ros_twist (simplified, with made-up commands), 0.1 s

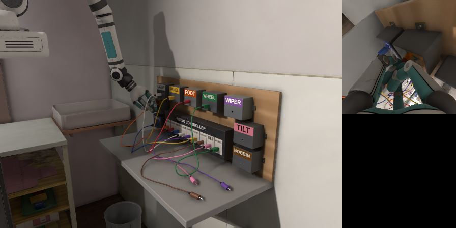R 643 113 136, 58 -29 -76, -2 -94 34, 13, tips 0 -3 140, -20 6 98, 3 20 149, -15 15 148, 10 4 129. Base. Camera 68 -1002 415, 51 83 -24, 85 -53 -2

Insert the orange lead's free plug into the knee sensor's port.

twist: {linear: {x: -0.033, y: 0.001, z: -0.008}, angular: {x: 0.00, y: 0.00, z: 0.00}}
gripper: {position: 0.000}
thumb: {thumb_x: 0.000, thumb_y: 0.000, thumb_z: 0.000}
index: {index_x: 0.000, index_y: 0.000, index_z: 0.000}
middle: {middle_x: 0.000, middle_y: 0.000, middle_z: 0.000}
ring: {ring_x: 0.000, ring_y: 0.000, ring_z: 0.000}
little: {little_x: 0.000, little_y: 0.000, little_z: 0.000}
cmd_vel: {linear: {x: 0.000, y: 0.000}, angular: {z: 0.00}}
